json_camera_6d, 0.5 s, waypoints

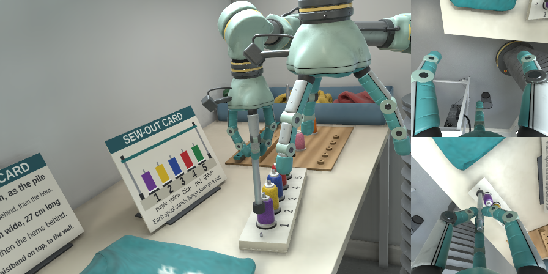R 97 26 870, 12 95 29, 1 -30 96, 8, tips 0 -11 146, 11 7 146, -11 6 146. L 155 8 550, 11 95 29, -12 -28 95, 142, tips 0 82 147, 71 -41 147, -71 -41 147. Camera 506, -11 -95 -29
{"right": {"position": [0.097, 0.026, 0.870], "rotation": [-0.993, 0.111, 0.040, 0.005, -0.296, 0.955], "gripper": 0.008, "thumb": [0.000, -0.011, 0.146], "index": [0.011, 0.007, 0.146], "middle": [-0.011, 0.006, 0.146]}, "left": {"position": [0.155, 0.008, 0.550], "rotation": [-0.986, 0.145, -0.087, -0.125, -0.279, 0.952], "gripper": 0.142, "thumb": [0.000, 0.082, 0.147], "index": [0.071, -0.041, 0.147], "middle": [-0.071, -0.041, 0.147]}}

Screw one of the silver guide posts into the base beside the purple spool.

{"right": {"position": [0.102, 0.071, 0.881], "rotation": [-0.993, 0.108, 0.041, 0.007, -0.296, 0.955], "gripper": 0.000, "thumb": [0.000, 0.000, 0.140], "index": [-0.003, -0.001, 0.138], "middle": [0.003, -0.002, 0.137]}, "left": {"position": [0.155, 0.008, 0.549], "rotation": [-0.986, 0.146, -0.087, -0.125, -0.278, 0.952], "gripper": 0.142, "thumb": [0.000, 0.082, 0.147], "index": [0.071, -0.041, 0.147], "middle": [-0.071, -0.041, 0.147]}}
